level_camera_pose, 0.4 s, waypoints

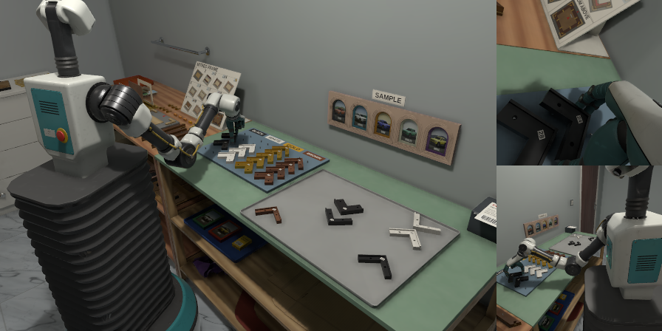R -110 705 1601, 0 100 3, 9 -3 100, 69, tips 16 5 124, 24 89 125, 6 89 125, -10 43 56, -22 42 51. Base. Camera 754, -3 47 88, 100 6 0
R472676650500600503509497600069t500500500i500500500m500500500r500500500l500500500 B500500500

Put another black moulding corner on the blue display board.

R473677650500600503509497600054t502538494i499481499m500482497l501499500
